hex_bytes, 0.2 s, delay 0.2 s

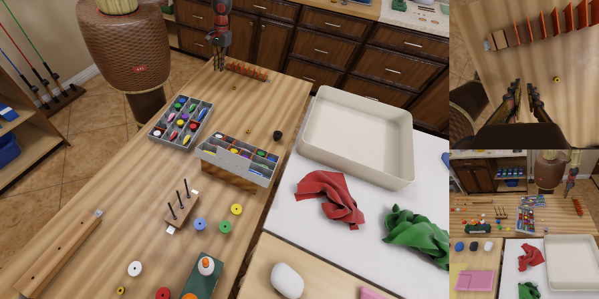R 3 625 975, 0 100 -1, 79 0 -62, 13. Base. Camera 707, 4 81 59, 100 -5 0

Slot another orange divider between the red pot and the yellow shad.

A0E815817806814744E6C800800800
